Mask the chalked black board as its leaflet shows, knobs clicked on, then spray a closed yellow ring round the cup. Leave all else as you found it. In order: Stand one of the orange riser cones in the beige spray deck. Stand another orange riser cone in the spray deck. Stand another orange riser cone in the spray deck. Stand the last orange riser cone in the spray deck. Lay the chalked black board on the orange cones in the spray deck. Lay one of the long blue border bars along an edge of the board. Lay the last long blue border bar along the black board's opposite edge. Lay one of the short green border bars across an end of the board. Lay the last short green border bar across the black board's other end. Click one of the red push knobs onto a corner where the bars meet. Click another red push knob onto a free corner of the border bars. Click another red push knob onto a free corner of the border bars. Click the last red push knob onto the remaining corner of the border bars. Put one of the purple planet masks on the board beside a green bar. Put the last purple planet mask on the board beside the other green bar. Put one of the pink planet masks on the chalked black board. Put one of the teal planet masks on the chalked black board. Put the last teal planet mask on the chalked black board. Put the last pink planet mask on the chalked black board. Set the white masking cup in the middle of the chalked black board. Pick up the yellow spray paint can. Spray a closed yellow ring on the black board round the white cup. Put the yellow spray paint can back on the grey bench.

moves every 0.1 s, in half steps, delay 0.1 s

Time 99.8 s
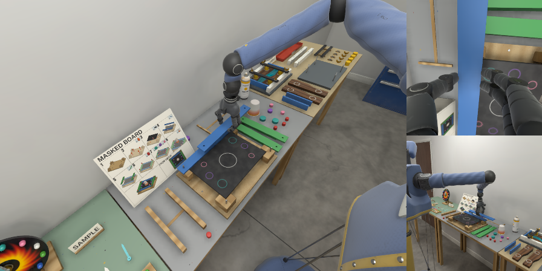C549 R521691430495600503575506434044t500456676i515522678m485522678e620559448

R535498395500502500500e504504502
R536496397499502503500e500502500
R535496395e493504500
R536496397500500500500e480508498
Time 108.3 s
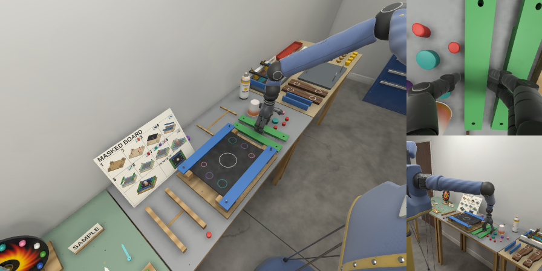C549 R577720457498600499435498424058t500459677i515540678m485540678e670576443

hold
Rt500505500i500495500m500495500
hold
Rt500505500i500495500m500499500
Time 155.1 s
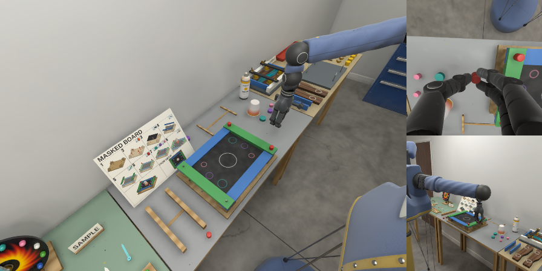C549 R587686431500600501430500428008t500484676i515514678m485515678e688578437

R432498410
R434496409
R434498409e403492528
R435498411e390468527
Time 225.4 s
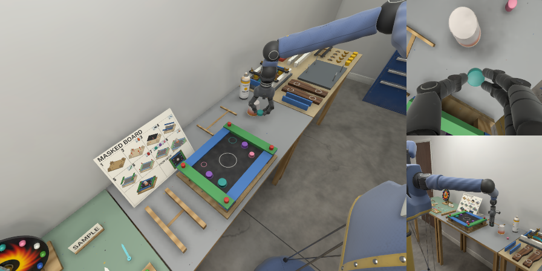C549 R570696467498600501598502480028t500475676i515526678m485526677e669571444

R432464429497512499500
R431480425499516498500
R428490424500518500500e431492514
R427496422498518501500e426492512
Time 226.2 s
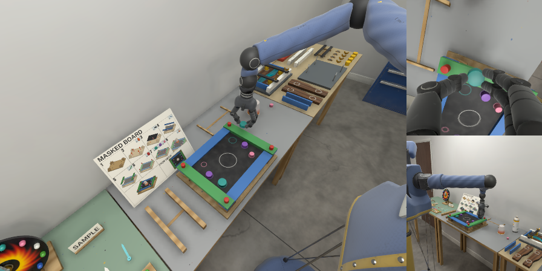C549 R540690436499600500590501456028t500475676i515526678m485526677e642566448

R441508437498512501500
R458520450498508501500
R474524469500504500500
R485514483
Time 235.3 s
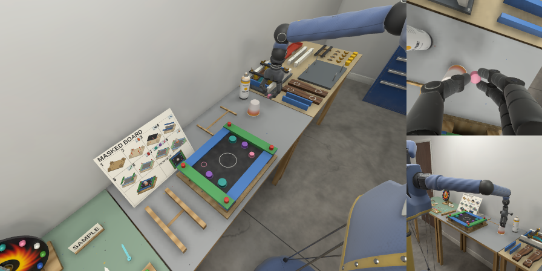C549 R589690496499600500588501452012t500481676i515516678m485516678e677571441

R426498416498488501500
R427498418498488501500e456492512
R426496416498488501500
R427496418500490500500
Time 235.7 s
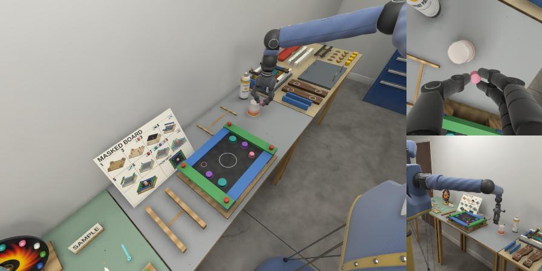C549 R573690479499600500592501460012t500481676i515516678m485516678e669570443

R427498418500488500500
R425496419498488501500
R427496418498488501500e437494512
R427498418498488501500e437494512
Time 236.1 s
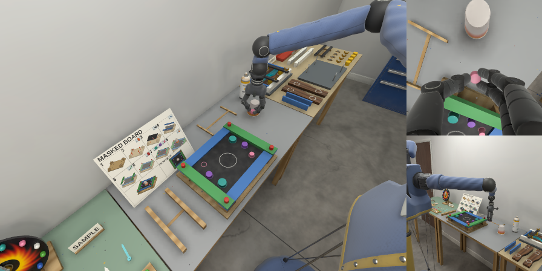C549 R559690463499600500594501467012t500481676i515516678m485516678e658570446

R427496418498488501500e432496511
R429496417498488501500e427500507
R427496418501490502500e424500506
R428498420500490500500e424502506
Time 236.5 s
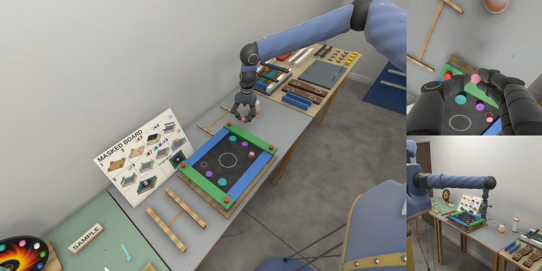C549 R541690444499600499597501477012t500481676i515516678m485516678e642568449

R427494418498488501500e417498501
R426498416498488501500e418502500
R427498418501488502500e419504497
R428496420501488502500e414500493
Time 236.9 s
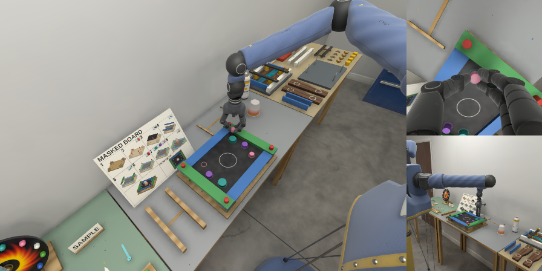C549 R525690426499600499599501485012t500481676i515516678m485516678e623568449

R429498417500488500500e409504489
R426496416498488501500e406504484
R427496418498488501500
R428496420498490501500
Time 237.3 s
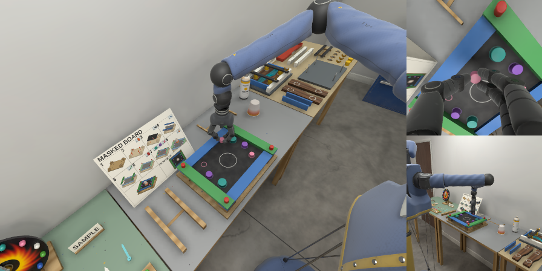C549 R508690409499600500600501494012t500481676i515516678m485516678e602568446

R429498417500490500500
R433500424501488502500e412504471
R440504431501490502500
R456512447499494503500
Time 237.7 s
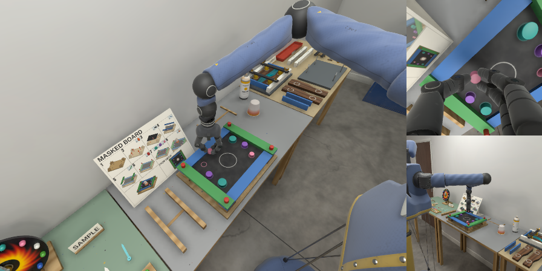C549 R493691392499600499600501503012t500481676i515516678m485516678e581568441

R476522468498496501500
R489522486
hold
hold
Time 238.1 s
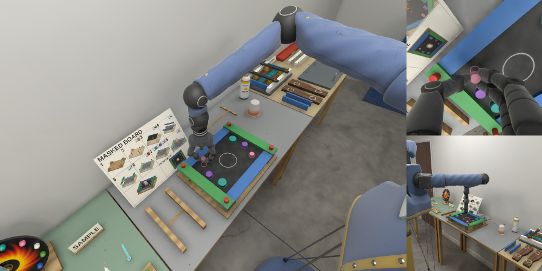C549 R486695385499600499600501506012t500481676i515516678m485516678e572571437

hold
hold
R501516495502500499500
R502532496
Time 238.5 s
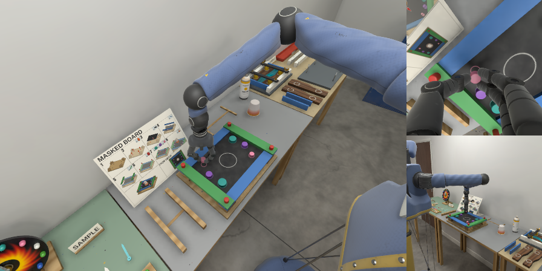C549 R486695385498600499600502506012t500481676i515516678m485516678e572572437

R501536497
R500530500
R502518496500500500500
hold
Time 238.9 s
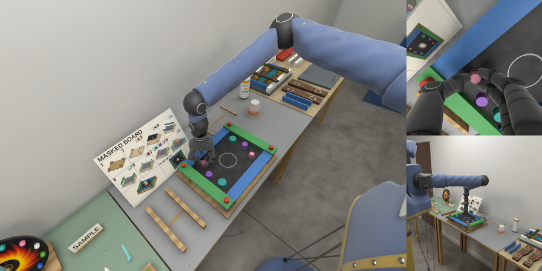C549 R486703385499600499600501506012t500481676i515516678m485516678e571576436

hold
hold
Rt500509497i500492497m500492497
Rt500503499i500497499m500497499
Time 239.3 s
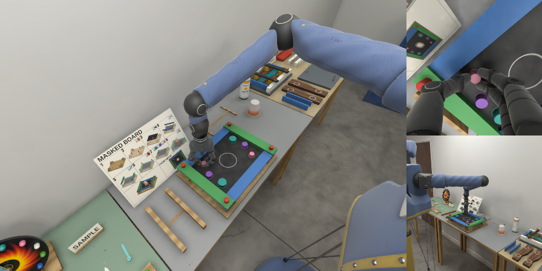C549 R486703384499600499600501506012t500481676i515516678m485516678e571577436

Rt500499500i500501500m500501500
Rt500498500i500502500m500502500
Rt500497500i500504500m500504500
Rt500496500i500504500m500504500
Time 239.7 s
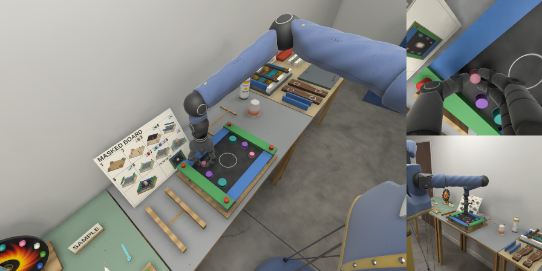C549 R486703385499600499600501506016t500479676i515518678m485517678e571577436

Rt500493500i500508500m500510500
Rt500496500m500507500
hold
Rt500499500
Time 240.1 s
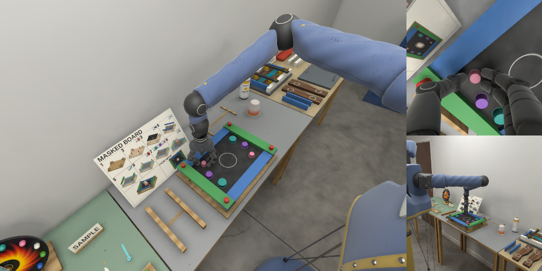C549 R486703385499600499600501506029t500473676i515524678m485525678e571577436

R501494497
R501480497
R502464499
R505450504
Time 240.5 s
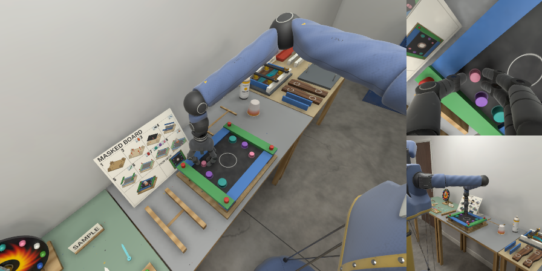C549 R486701385499600499600501506031t500472676i515526678m485526678e571576436

R514442515
R529440536e541460517
R545446555
R557466571
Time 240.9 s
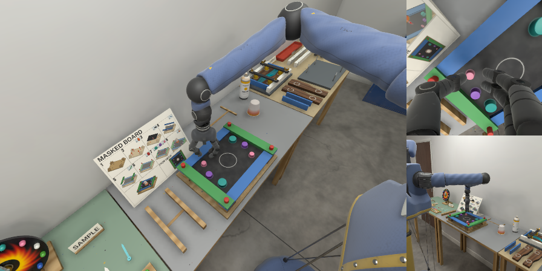C549 R489691389499600499600501506031t500472676i515526678m485526678e577569439

R565490580
R565496585
R565498585e583496518
R564496583
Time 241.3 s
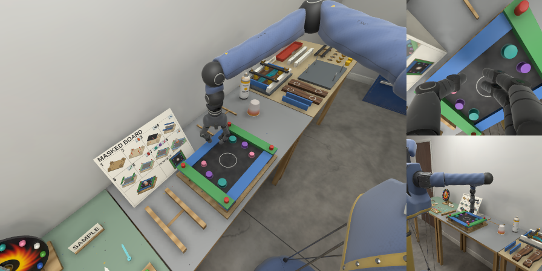C549 R504687409499600499600501506031t500472676i515526678m485526678e597566445

R563494581
R563494581
R567498584
R567498584e575502504
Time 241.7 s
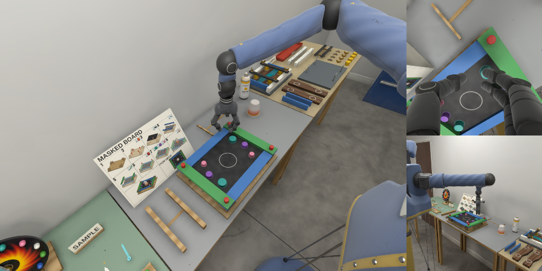C549 R518687427499600499600501506031t500472676i515526678m485526678e616565448

R564498583e569496503
R564496583
R564496583
R567500581
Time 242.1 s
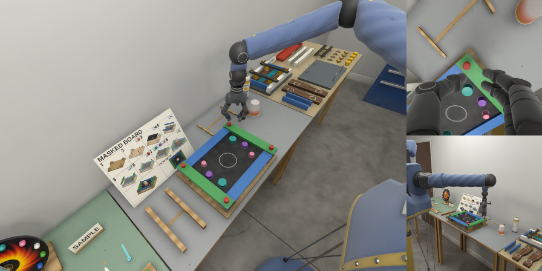C549 R532687446499600499600501506031t500472676i515526678m485526678e632565449

R566496582
R567496584
R564496583e545500494
R563496581e534498494
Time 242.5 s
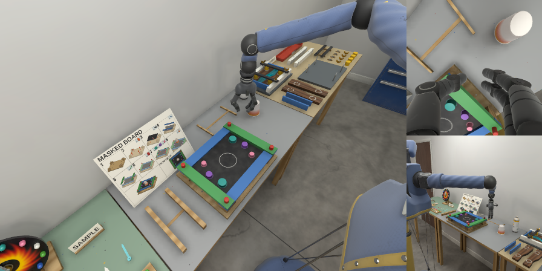C549 R547687465498600499600502506031t500472676i515526678m485526678e647567448

R564494583
R566494582
R565498580
R557504571
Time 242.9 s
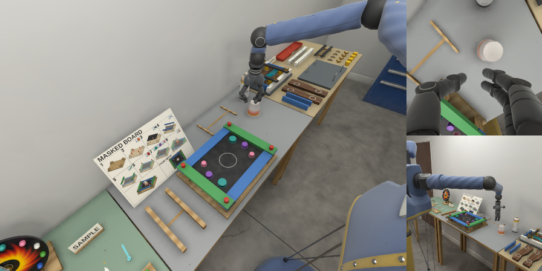C549 R559687482498600499600502506031t500472676i515526678m485526678e656567447

R548512560
R534518540
R519518524e489504502
R508510509
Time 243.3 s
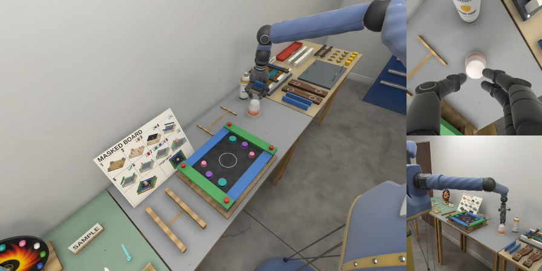C549 R570691496498600499600502506031t500472676i515526678m485526678e660569446

R502500499
hold
R501496497500500500500
R501496497
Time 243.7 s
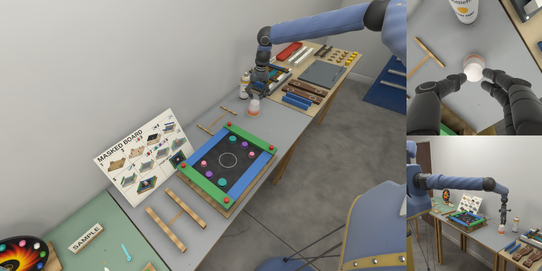C549 R570692497498600499600502506031t500472676i515526678m485526678e660568446

Rt500495500i500505500m500505500
Rt500487500i500513500m500513500
Rt500479500i500521500m500521500
Rt500478500i500522500m500523500
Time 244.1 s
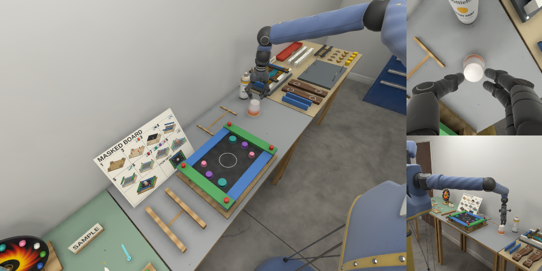C549 R570692497499600499600501506041t500467676i515531678m485531678e659569446

Rm500516500
hold
hold
hold
R500500496
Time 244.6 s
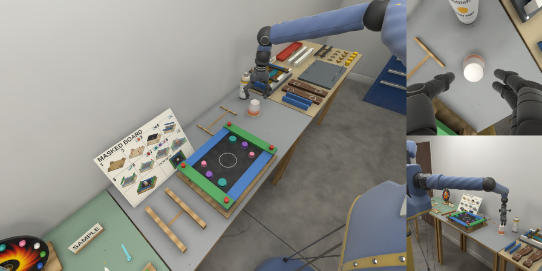C549 R570692497499600499600501506084t500446676i515552678m485553678e659568446

R500514496
R497530495499502498500
R497544495
R497550495
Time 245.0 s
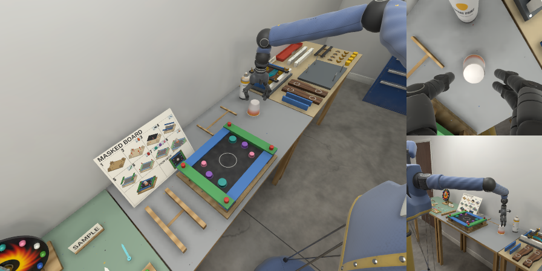C549 R570694497499600499600501506085t500446676i515553678m485553678e657570446

R501544495
R501530497
R502514496
hold
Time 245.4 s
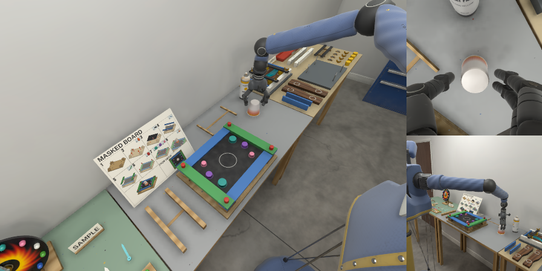C549 R570706497500600498600500505085t500446676i515553678m485553678e654573447

hold
hold
hold
hold
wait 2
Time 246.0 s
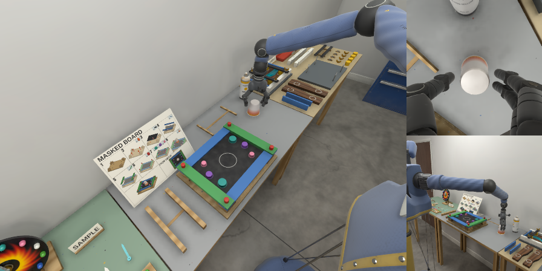C549 R570706496499600498600501505085t500446676i515553678m485553678e654573447

R501494497
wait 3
Rt500505500i500495500m500495500
hold
Rt500505500i500495500m500495500
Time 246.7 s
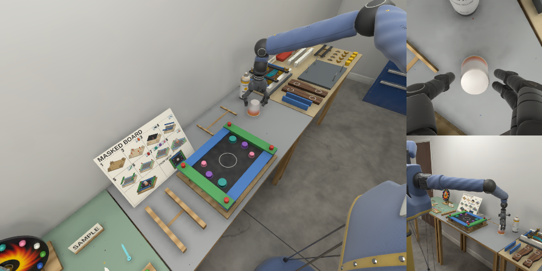C549 R570706497499600498600501505083t500446676i515552678m485552678e654573447

Rt500505500i500495500m500495500
Rt500505500i500495500m500495500
Rt500505500i500495500m500495500
Rt500505500i500495500m500495500
Rt500505500i500495500m500495500
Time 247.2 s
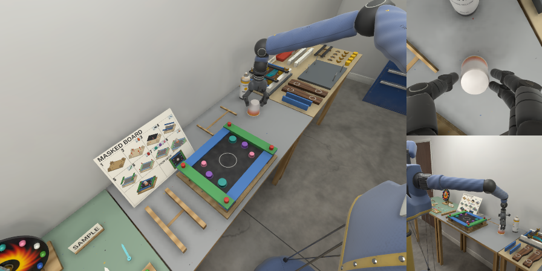C549 R570706497499600498600501505067t500454676i515544678m485544678e654573447

Rt500505500i500495500m500495500
Rt500505500i500495500m500495500
Rt500501500i500495500m500495500
Rt500502500i500499500m500499500
Rt500505499i500498499m500497499
Rt500506499
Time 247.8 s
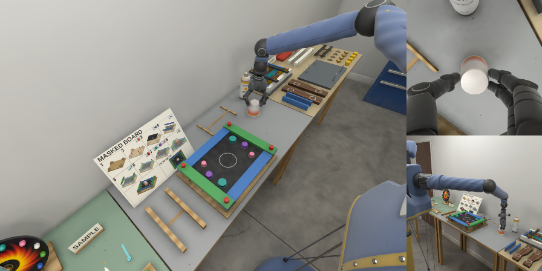C549 R570706497499600498600501505057t500459677i515538678m485539678e654573447

R500486496t500506499i500496499m500496499
R499466494
R494446483i500496500e507482500
R485434464e506480499
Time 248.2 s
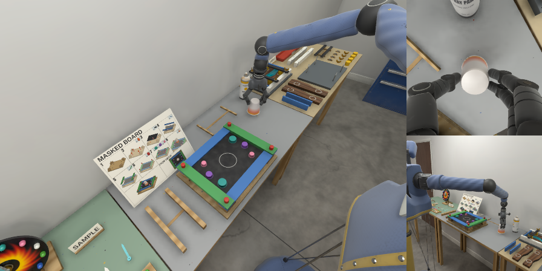C549 R569703496499600498600501505056t500460676i515539678m485539678e655572447

R476424449e506478499
R471422436
R465428427
R460436419
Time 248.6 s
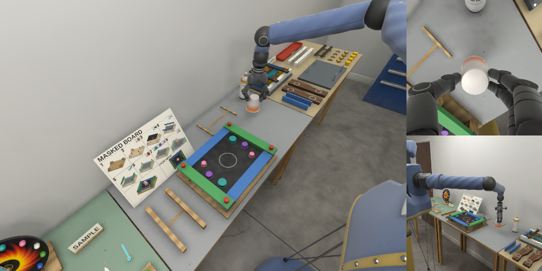C549 R564686485499600499600501505055t500461676i515538678m485538678e659567446

R458452411
R455466406500500500500e479488503
R453480402e473488505
R452490401
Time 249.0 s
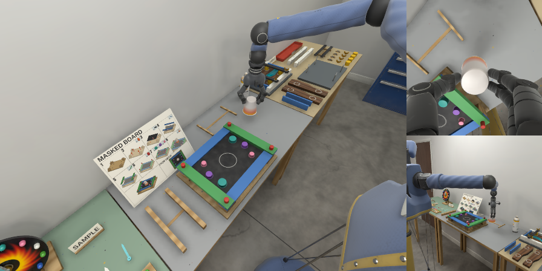C549 R555677466499600500600501505055t500461676i515538678m485538678e658564446

R452496398
R452498401
R453498400498500501500e455496506
R453498400e448494506
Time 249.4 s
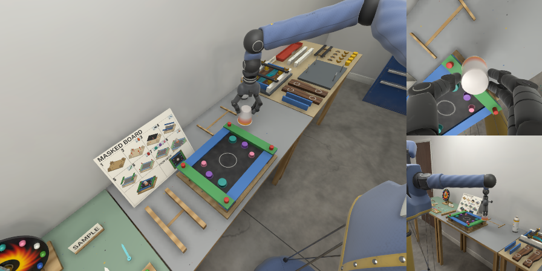C549 R544677445499600500600501505055t500461676i515538678m485538678e649563448

R453496400e442496505
R452498398e438498505
R452498401498500501500e434484503
R453496402e424470497
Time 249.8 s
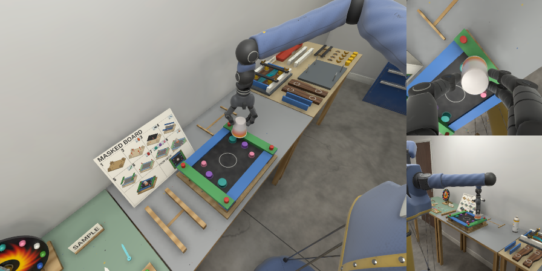C549 R534677423499600500600501505055t500461676i515538678m485538678e635562449

R454496401e420478495
R453496400e420494495
R456500408e427500495
R462510418e433506494
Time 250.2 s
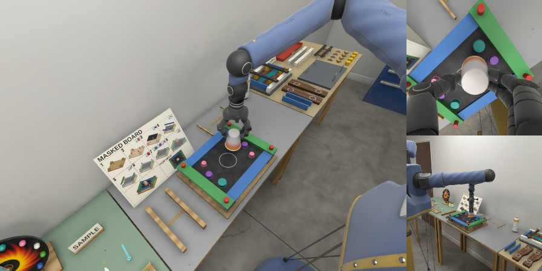C549 R523677402499600499600501505055t500461676i515538678m485538678e617556448

R473516437e444512492
R481520458e462516495
R490516476499500503500
R498508489
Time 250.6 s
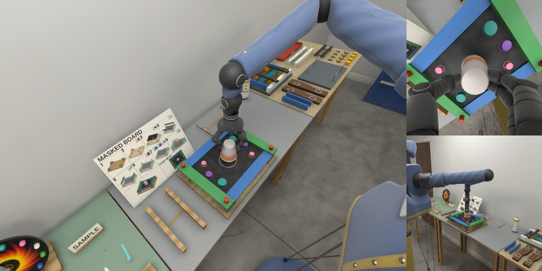C549 R518681391499600499600501505055t500461676i515538678m485538678e603558446

hold
R501496497
hold
R498506497
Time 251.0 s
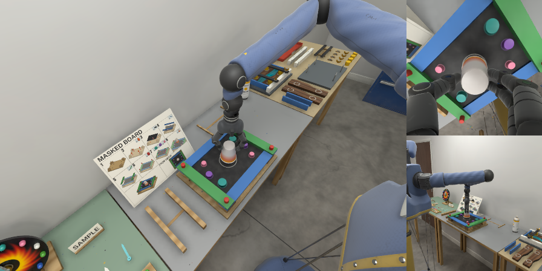C549 R518682390498600499600502505055t500461676i515538678m485538678e602559446

R498522497
R500532496502500499500
R501530497
R501520497
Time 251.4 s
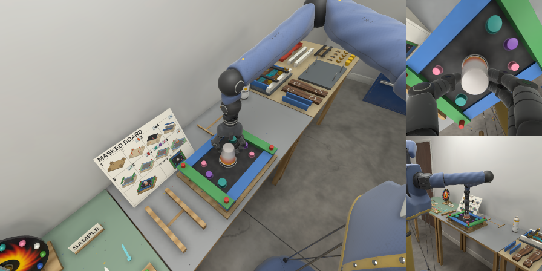C549 R517687390499600499600501505055t500461676i515538678m485538678e600561446

hold
R502500496
hold
hold
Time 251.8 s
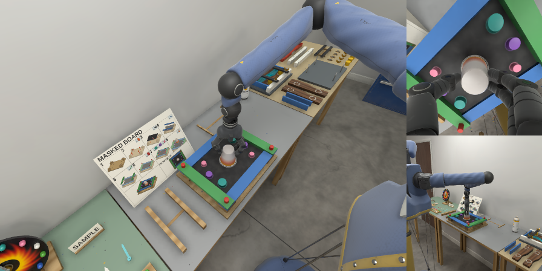C549 R517689390499600500600501505055t500461676i515538678m485538678e600563446

hold
Rm500497500
Rt500501500i500499500m500499500
Rt500499500i500501500m500501500
Rt500498500i500502500m500502500
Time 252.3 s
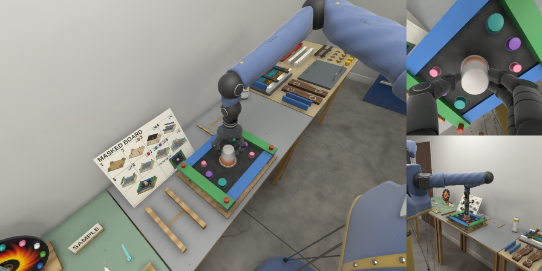C549 R517689390499600500600501505055t500461677i515538678m485539678e600563446

Rt500497500i500504500m500504500
Rt500496500i500505500m500505500
Rt500488500i500512500m500512500
Rt500487500i500512500m500512500
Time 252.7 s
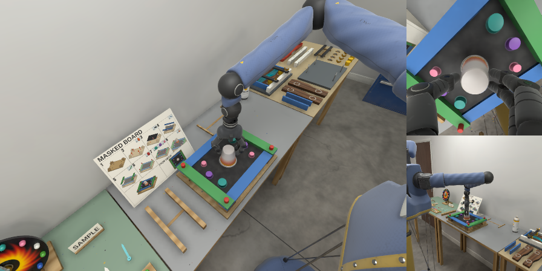C549 R517689390499600500600501505061t500458677i515541678m485542678e600563446

Rm500509500
hold
hold
hold
R500494496
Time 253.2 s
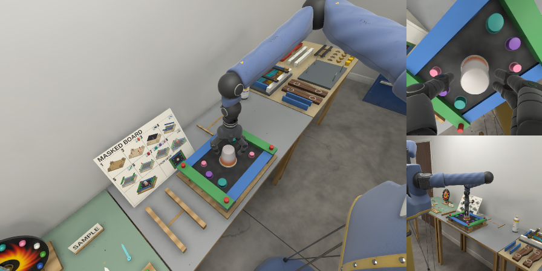C549 R517689390499600500600501505086t500445677i515553678m485553678e600563446

R500480496
R501464497
R501456497e512474500
R501454497
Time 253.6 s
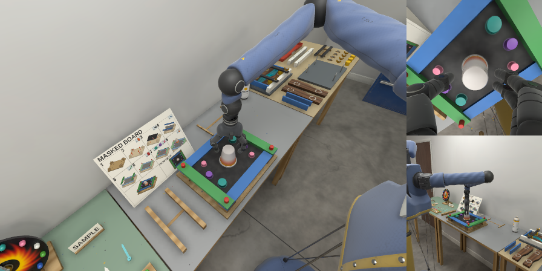C549 R517685390498600500600502505086t500445677i515553678m485553678e601561446

R501454502
R504454511
R510458536
R519462563502498499500
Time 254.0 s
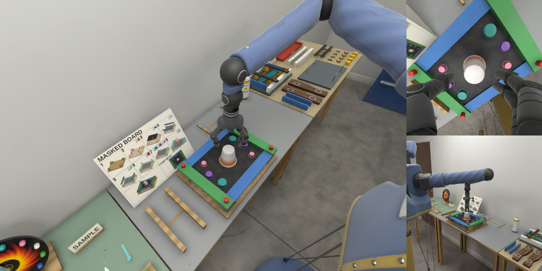C549 R518675392498600500600502505086t500445677i515553678m485553678e604556446

R528466586502496499500e576488510
R530470596500496500500e576484506
R532476600500496500500e567468499
R529480599502496499500e560474499
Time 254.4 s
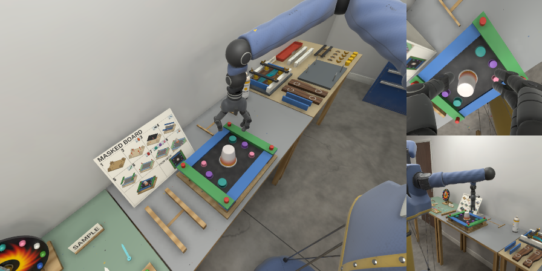C549 R524669412498600499600502508086t500445677i515553678m485553678e619552447

R528480600502496499500e557494501
R530484601502496499500e555508502
R532484602502496499500e549506501
R533486604502496499500e544506499
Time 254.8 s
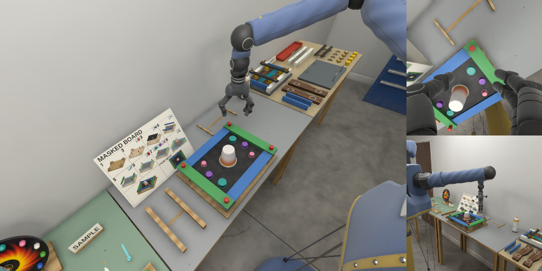C549 R530666435499600499599502511086t500445677i515553678m485553678e632549447

R532488602502496499500e537504499
R532488602502496499500
R530488601503496501500
R530490601504496500500
